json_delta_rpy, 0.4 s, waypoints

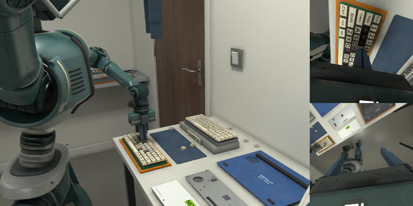R 329 -254 552, 0 0 -100, 0 -100 0, 110. L 311 325 48, 0 0 -100, 96 28 0, 3. Base. Camera 275 -852 599, 8 94 -32, 99 -10 -6

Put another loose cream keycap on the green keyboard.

{"right": {"position": {"x": 0.3, "y": -0.3, "z": -0.6}}, "left": {"position": {"x": 137.9, "y": -53.6, "z": -6.1}, "rotation": {"roll": -0.1, "pitch": 0.2, "yaw": 15.3}, "grip": 0.25}, "base": {"forward": 0.1, "left": 0.0, "turn_left": 0.0}}
